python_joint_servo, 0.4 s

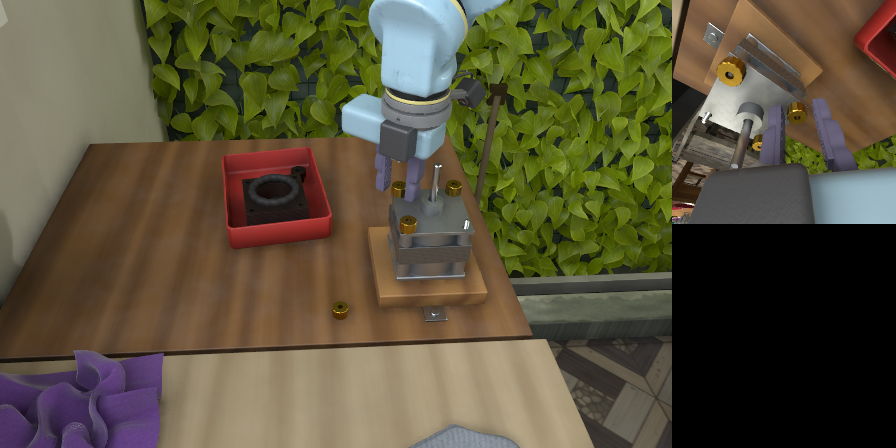R joints 41 37 12 98 -24 54 -90, 506 -283 105, -1 1 -100, 78 -62 -1, 26. Torso joints 462. Camera 618 214 463, -5 -77 -63, -100 6 1
arm.servo_j([0.715, 0.645, 0.217, 1.714, -0.425, 0.945, -1.567])
arm.gripper.move(0.026)
torso.move(0.462)

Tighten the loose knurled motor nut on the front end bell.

arm.servo_j([0.877, 0.683, 0.434, 1.696, -0.613, 0.994, -2.337])
